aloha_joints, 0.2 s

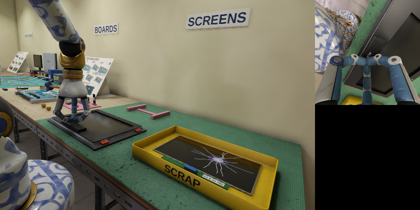R joints -28 -2 3 133 1 50 31, 310 154 29, -1 0 -100, 100 -1 -1, 2, tips 0 -12 133, 7 2 133, -7 3 133. Torso joints 376. Base. Camera 30 -413 247, 78 59 -23, 62 -78 8
[-0.487, -0.031, 0.056, 2.313, 0.013, 0.865, 0.541, 0.01, 0.000, -0.012, 0.133, 0.007, 0.002, 0.133, -0.007, 0.003, 0.133, 0.376, 0.000, 0.000, 0.000]

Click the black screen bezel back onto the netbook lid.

[-0.486, -0.015, 0.057, 2.326, 0.012, 0.836, 0.542, 0.00, 0.000, -0.007, 0.133, 0.007, 0.002, 0.132, -0.007, 0.003, 0.132, 0.376, 0.000, 0.000, 0.000]
